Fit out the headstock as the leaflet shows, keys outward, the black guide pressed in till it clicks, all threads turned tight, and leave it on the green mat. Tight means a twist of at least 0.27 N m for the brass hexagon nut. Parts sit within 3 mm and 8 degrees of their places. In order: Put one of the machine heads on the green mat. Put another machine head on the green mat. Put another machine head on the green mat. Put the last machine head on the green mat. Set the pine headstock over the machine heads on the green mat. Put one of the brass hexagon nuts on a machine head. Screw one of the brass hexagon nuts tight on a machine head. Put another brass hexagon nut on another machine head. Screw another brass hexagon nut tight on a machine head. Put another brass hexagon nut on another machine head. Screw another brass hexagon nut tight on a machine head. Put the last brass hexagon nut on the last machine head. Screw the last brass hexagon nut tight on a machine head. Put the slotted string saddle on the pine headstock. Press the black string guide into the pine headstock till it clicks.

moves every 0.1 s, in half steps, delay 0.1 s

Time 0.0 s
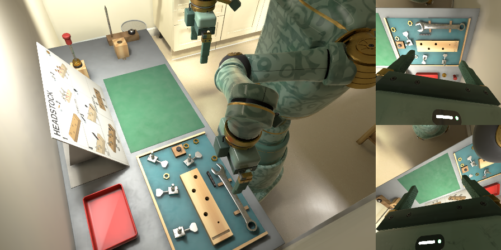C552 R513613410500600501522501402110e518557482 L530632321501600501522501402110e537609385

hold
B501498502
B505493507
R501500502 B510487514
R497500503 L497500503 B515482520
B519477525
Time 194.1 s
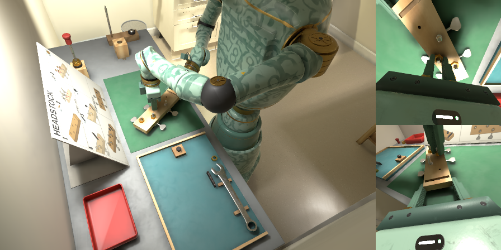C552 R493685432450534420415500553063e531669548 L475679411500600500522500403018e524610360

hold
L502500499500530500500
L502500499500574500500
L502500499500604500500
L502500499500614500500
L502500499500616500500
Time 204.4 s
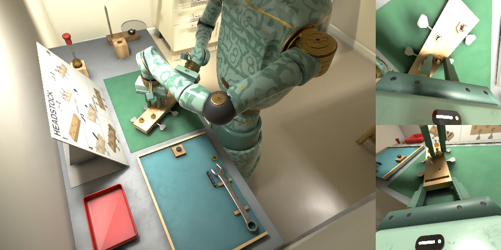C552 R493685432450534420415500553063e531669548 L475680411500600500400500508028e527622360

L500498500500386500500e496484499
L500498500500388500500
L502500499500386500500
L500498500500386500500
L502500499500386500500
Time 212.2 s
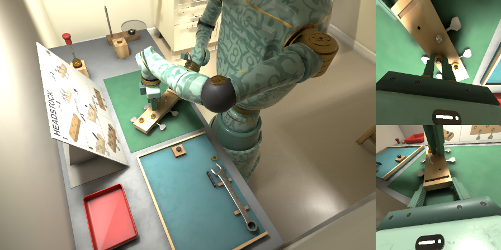C552 R493685432450534420415500553063e531669548 L475680411500600500519500402018e524609361

L500500500502610499500
L500500500500614500500
L500500500500614500500
L500500500500614500500
L500500500500614500500
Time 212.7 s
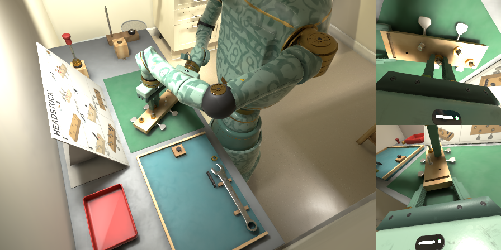C552 R493685432450534420415500553063e531669548 L475680411500600500439500420018e525616360

L500500500500614500500
L500500500500612500500
L500498500500614500500
L500498500500614500500
L500498500500614500500
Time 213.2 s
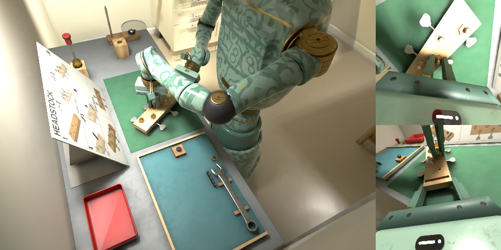C552 R493685432450534420415500553063e531669548 L475680411500600500403500523018e526622361

L500498500500614500500e506530507
L500498500500616500500
L500498500502614499500
L501498502502614499500
L501498502500612500500
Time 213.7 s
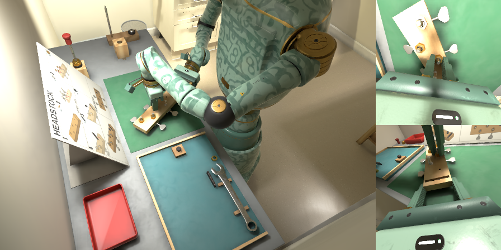C552 R493685432450534420415500553063e531669548 L475680411500600500472500596018e528629362

L501498502500614500500
L501498502500616500500
R500500500500500500500 L500498500500486500500
hold
hold
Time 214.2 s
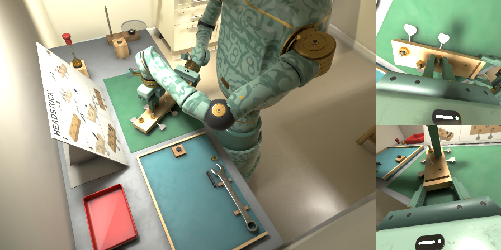C552 R493685432450534421415500553063e531669547 L475680411500600500540500592018e529632363

hold
hold
L501498502500500500510
hold
hold
L502500499
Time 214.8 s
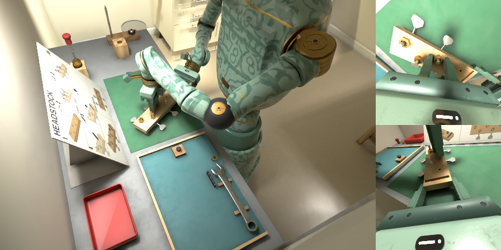C552 R493685432450534420415500553063e531669547 L475680411500600500526500596028e528631363

L502500499500494500500
L502500499500464500500
L500500500500428500500
L500500500498410501500
L499500498498406501500
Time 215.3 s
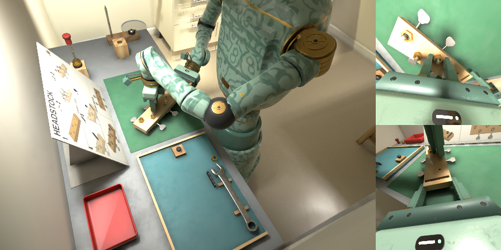C552 R493685432450534420415500553063e531669547 L475680411501600500501500600028e528629362

L500498500501404502500
L500498500501408502500e497488497
L502498499500440500500
L500500500500476500472
hold
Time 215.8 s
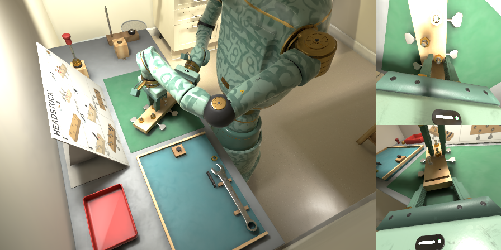C552 R493685432450534421415500553063e531669547 L475680411500600500431500572028e527626361

hold
hold
L502500499500504500500
L502500499499514498500
L502500499499528498500
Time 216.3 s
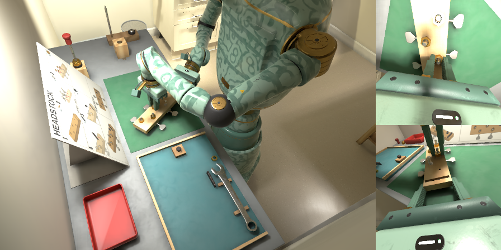C552 R493685432450534421415500553063e531669547 L475680411500600500430500572018e527626361

L500500500500536500500
L500500500500538500500
L500500500500530500500
L502500499500520500500
L502500499500514500500
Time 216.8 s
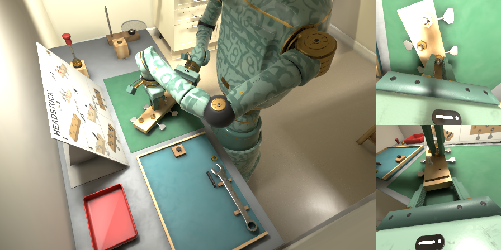C552 R493685432450534421416500554063e531669547 L475680411500600500452500588018e527627362

L502500499500514500500
L500500500500514500500
L500500500500514500500
L500500500500514500500
L502500499500514500500
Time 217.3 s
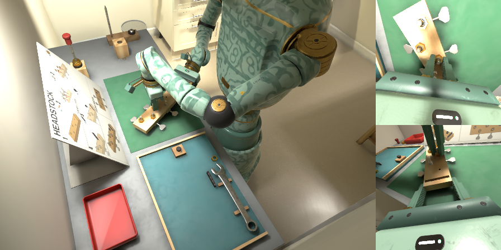C552 R493685432450534421416500554063e531669547 L475680411500600500461500592018e528627362

L502500499500514500500
L502500499500514500500
L500500500500514500500
L500500500499514498500
L500500500499514498500
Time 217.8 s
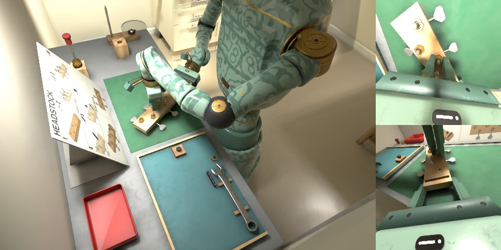C552 R493685432450534421416500554063e531669547 L475680411500600500473500596018e528628362

L502498499500514500500
L502498499500516500500
L500500500500516500500
L500500500500514500500
L500498500500514500500
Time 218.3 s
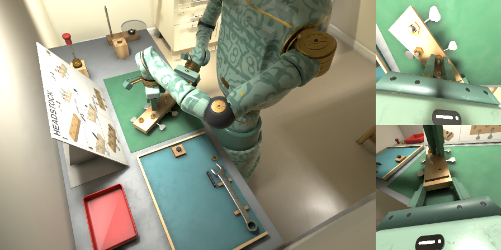C552 R493685432450534421416500554063e531669547 L475680411500600500484500599018e528629362

L502498499500514500500
L502500499500514500500
L502500499500514500500
L500500500500516500500
L500500500500516500500
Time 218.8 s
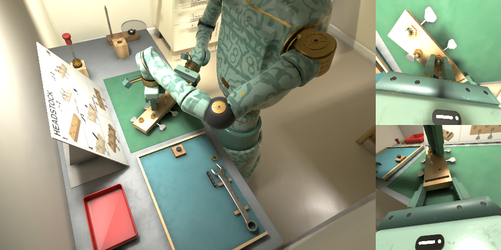C552 R493685432450534421416500554063e531669547 L475680411500600500495500600018e528629362

L500500500500498500500
hold
hold
hold
hold
L500500500500500500510
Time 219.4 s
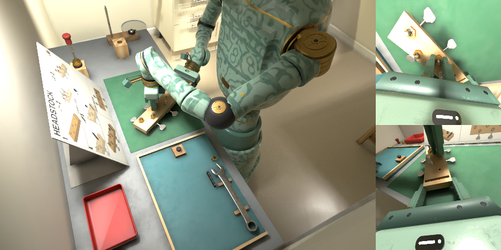C552 R493685432450534420415500553063e531669547 L475680411500600500496500600018e528629362

hold
L500498500
L501478502
L502454499500498500500
L519448485500482500500
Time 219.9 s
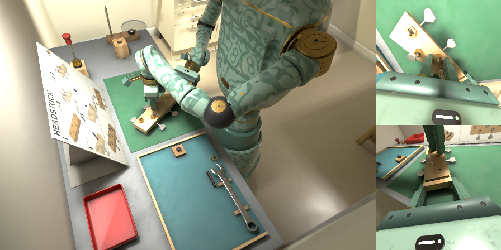C552 R493685432450534420415500553063e531669548 L475677411500600501496499600028e528628362

L539456467500462500500
L555476450500444500500
L563496442499434498500
L567508441499432498500
L567510441499430498500
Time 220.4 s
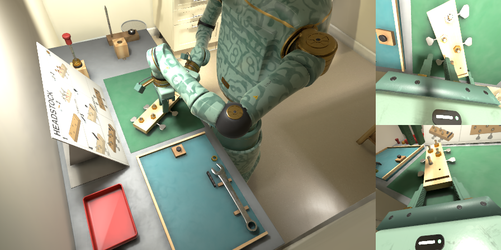C552 R493685432450534421415500553063e531669547 L486670400500600500454500589028e534620349

L569510440499430498500
L567510441499430498500
L567508441500430500500
L569508440499430498500e578494450
L569510440499432498500
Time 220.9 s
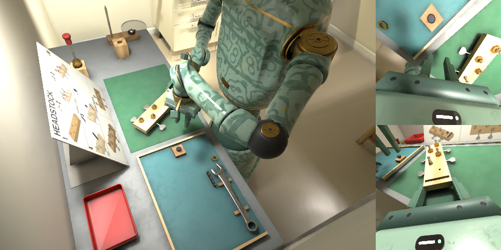C552 R493685432450534421415500553063e531669548 L504673385499600500411499545028e551616332

L568510438499430498500
L567510441499430498500
L567510441499432498500
L565508443500434500500
L562508444500436500500
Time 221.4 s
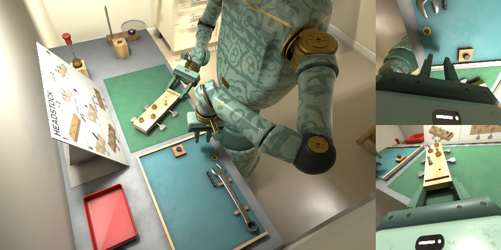C552 R493685432450534421415500553063e531669547 L522675368500600500402500483028e574614322

L550508455499448498500
L537506469499464498500
L519502485499480498500
L507500494
hold
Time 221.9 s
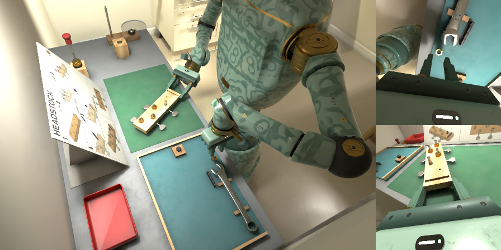C552 R493685432450534421416500553063e531669547 L531677360500600500414500449028e591612319

hold
L499518498
L501538498
L501546498
L500542500
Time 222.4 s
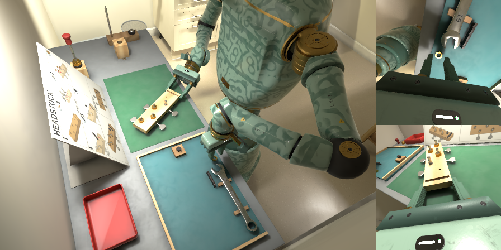C552 R493685432450534421415500553063e531669547 L531681359501600500414501449028e591614320

L500528500
L500512500501500502472
L500502500
hold
hold
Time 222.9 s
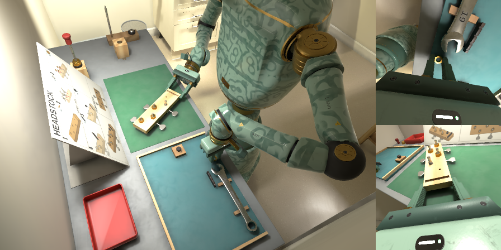C552 R493685432450534421415500553063e531669547 L531687359500600500414500450018e590616320

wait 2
L500496500
L500474500
L499446502
L494422508500492500500
L485414521499480498500
L467440540499460498500
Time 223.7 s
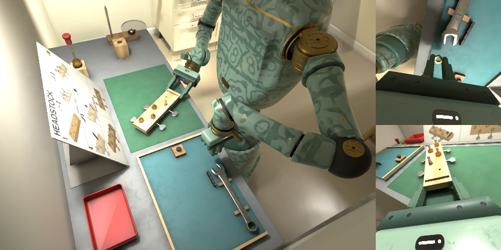C552 R493685432450534421415500553063e531669547 L531677360499600500415499448018e591612319

L450474561500442500500
L443494571500432500500
L441498572500430500500
L441500572500428500500
L441500574501428502500
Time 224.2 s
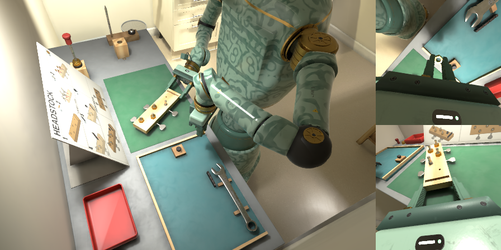C552 R493685432450534421415500553063e531669547 L517669377501600500457500410018e569608323

L441498574501428502500
L443498571501428502500
L443498571501430502500
L441500572501430502500
L441500572501428502500
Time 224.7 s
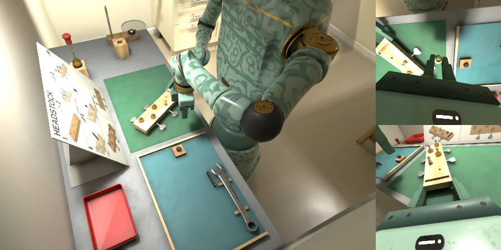C552 R493685432450534421415500553063e531669547 L502669396501600500520499402018e545604336

L443498571501428502500
L443500571501430502500
L447502566501436504500
L461514548501454504500
L476522527501472502500
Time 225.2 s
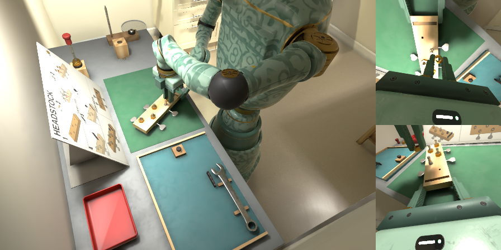C552 R493685432450534420415500553063e531669547 L488670414500600500573499432018e528599354

L490518511
L498506501501496502500
hold
hold
L500500500
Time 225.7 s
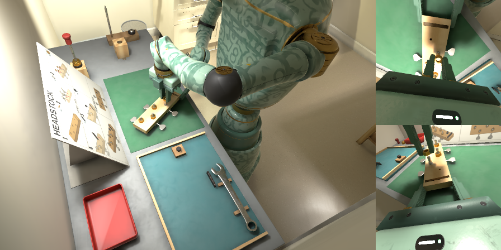C552 R493685432450534421415500553063e531669547 L486673416500600500579500438018e525600358

L500504500
L500508500
L500510500
L500510500
L500510500
L500510500
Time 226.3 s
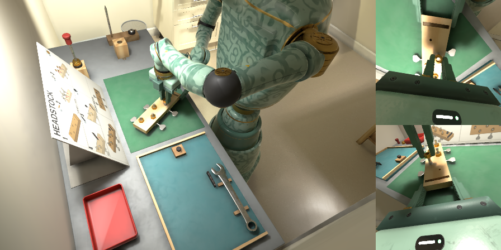C552 R493685432450534421415500553063e531669547 L486675416500600500578500438018e525602358

L500510500
L500510500
L500508500
L501506502
L501506502
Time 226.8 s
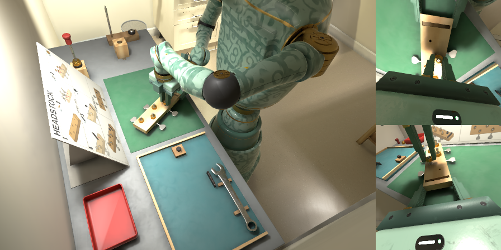C552 R493685432450534421415500553063e531669547 L485678416500600500579500438018e525604358

L500504500
L500504500
L500504500
L500500500
hold
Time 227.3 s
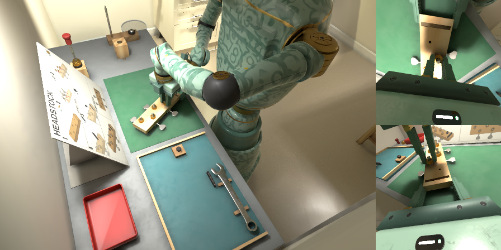C552 R493685432450534421416500554063e531669547 L486679416500600500579500438018e525604359

hold
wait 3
L500500500500508500500
L500500500500548500500
L500500500500590500500
L500500500499610498500
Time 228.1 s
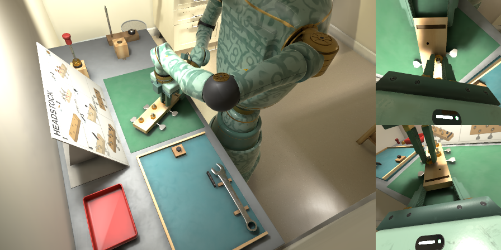C552 R493685432450534421415500553063e531669547 L486679416500600500562500422018e525605358

L500500500499614498500
L500500500500614500500
L500500500500614500500
L500500500500614500500
L500500500499614498500e504532501
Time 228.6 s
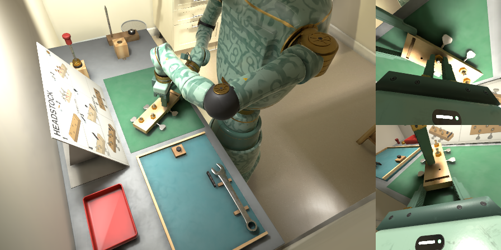C552 R493685432450534421415500553063e531669547 L486679416500600500463500407018e526612357

L500500500500614500500
L500500500500616500500
L500500500500616500500
L500500500500614500500
L500500500500616500500
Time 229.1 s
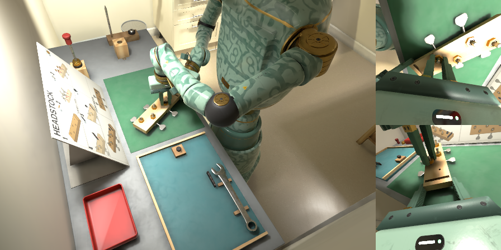C552 R493685432450534421415500553063e531669547 L486679416500600500401500486018e528620357

L500500500500616500500e506530507
L500500500500614500500
L500500500500614500500
L501500502500614500500
L501500502500616500500e506530509
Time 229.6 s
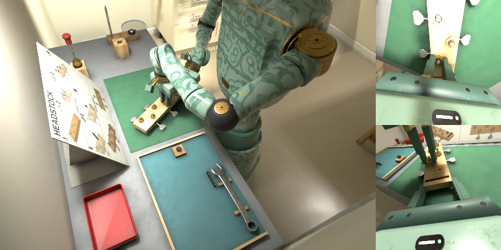C552 R493685432450534421415500553063e531669547 L486679416500600500438500579018e529627358

L501500502500616500500
L501500502500614500500
L501500502500616500500
L501500502500616500500e507530512
L501500502500614500500
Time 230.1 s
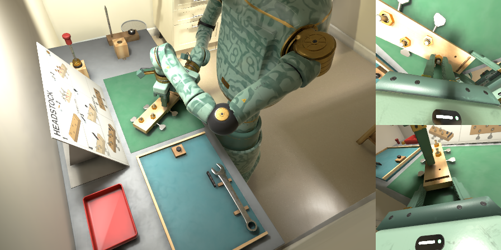C552 R493685432450534421416501554063e531669547 L486679416500600500538500592018e531634361

L501500502500606500500
L501500502500568500500
L501500502500526500500
hold
hold
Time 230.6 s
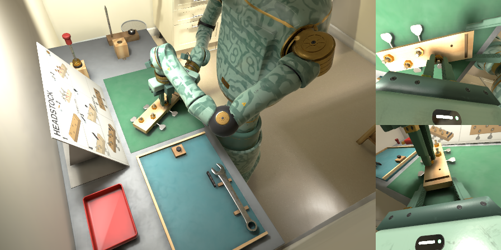C552 R493685432450534421416500554063e531669547 L486679416500600500585500553018e532638363

L501500502500500500510
L501500502500492500500
L501500502500452500500
L500498500500410500500e496482493
L500498500500390500500
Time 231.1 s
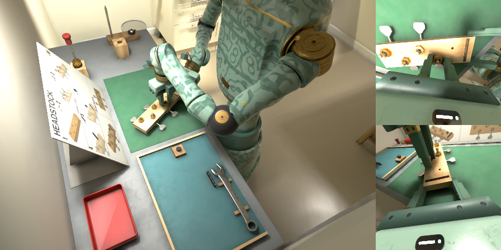C552 R493685432450534421416500553063e531669547 L485679416500600500571500571028e532637362

L500500500500386500500
L500500500500386500500
L499498498501386502500e495478491
L501498498501386502500
L502500499500384500500
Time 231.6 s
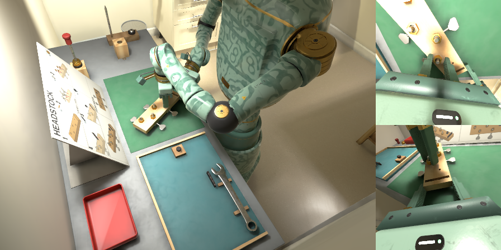C552 R493685432450534421415500553063e531669547 L485679416500600500475500597028e530631360

L500500500500384500500
L501498502500386500500
L502498499500386500500e493478496
L502498499500386500500
L500500500500388500500
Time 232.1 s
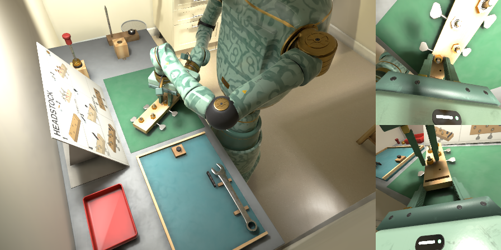C552 R493685432450534421416500554063e531669547 L486680416500600500403500526028e529624358

L500498500498386501500
L500498500500386500500
L500498500501386502500e496478499
L500500500500386500500
L500500500500386500500
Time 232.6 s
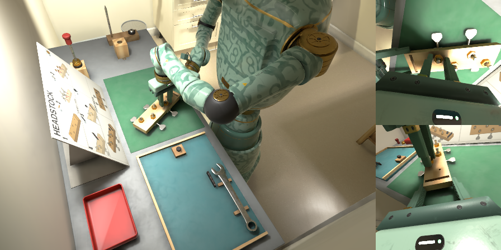C552 R493685432450534421415500553063e531669547 L485679416500600500429500430028e527617357

L500498500500386500500
L502498499501394502500
L502498499501430502500
L500500500500474500472
hold
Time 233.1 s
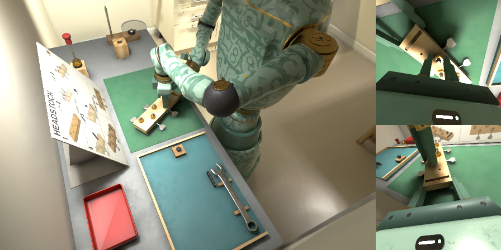C552 R493685432450534421415500553063e531669547 L486679416500600500504500400028e526610358

L500500500
hold
L500500500500508500500
L500500500500546500500
L500500500500588500500
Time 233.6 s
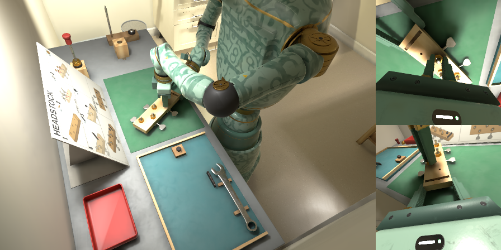C552 R493685432450534421416500554063e531669547 L485679416500600500502500400018e526610358

L501500502500610500500e506534498
L501500502499616498500
L501500502499614498500
L501500502500614500500
L500500500500614500500
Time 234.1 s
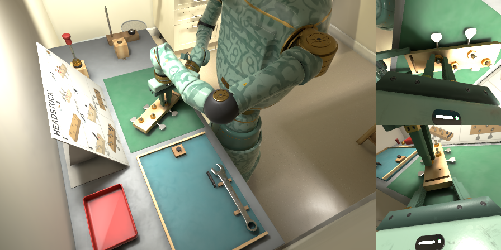C552 R493685432450534421416501554063e531669547 L485679416500600500420500439018e527617358

L500500500500614500500
L501500502500616500500e507532504
L501500502500614500500
L501500502499614498500
L501500502499612498500
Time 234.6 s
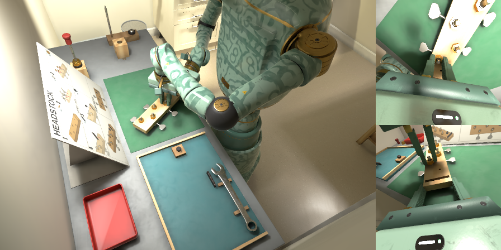C552 R493685432450534421416500554063e531669547 L485679416500600500412500548018e529625358

L501500502500614500500
L501500502502616499500e508532508
L501500502502616499500
L501500502500614500500
L501500502500614500500
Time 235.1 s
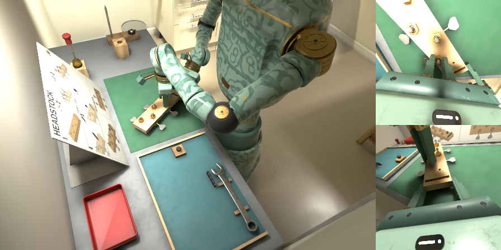C552 R493685432450534421416501554063e531669547 L486679416500600500497500600018e530631360

L501500502499614498500e507528512
L501500502499614498500
L501500502502606499500
L501500502502568499500
L501500502500526500500
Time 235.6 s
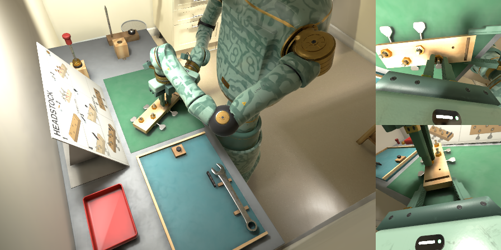C552 R493685432450534421416500554063e531669547 L486680416500600500582500557018e532638362

hold
hold
L501500504500500500510
L501498504500492500500
L501498502500452500500
L500500500500410500500e495484491
